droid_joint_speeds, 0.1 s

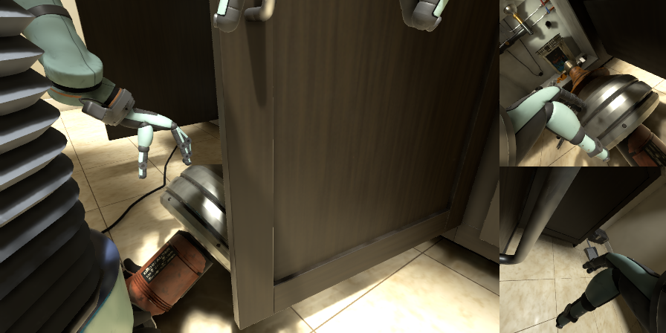R joints 56 9 -65 104 126 126 -147, 438 77 499, 0 0 -100, 100 0 0, 81, tips 13 -10 103, 18 89 104, 3 90 105. L joints -17 27 -23 84 95 42 -45, 185 364 265, 18 -7 -98, -69 -72 -7, 71, tips 13 10 103, 18 -73 108, 3 -74 106. Torso joints 24. Camera 438 -109 494, -19 89 -42, 98 20 -3

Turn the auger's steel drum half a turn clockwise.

[-0.01, 0.00, 0.01, 0.00, 0.01, -0.01, 0.01, 0.00, 0.000, 0.000, 0.000, 0.000, 0.000, 0.000, 0.000, 0.000, 0.000, 0.17, 0.33, -0.35, -0.78, -1.39, 0.05, 2.04, 0.15, 0.000, 0.000, 0.000, 0.003, -0.134, 0.000, 0.009, -0.098, 0.011, 0.001]
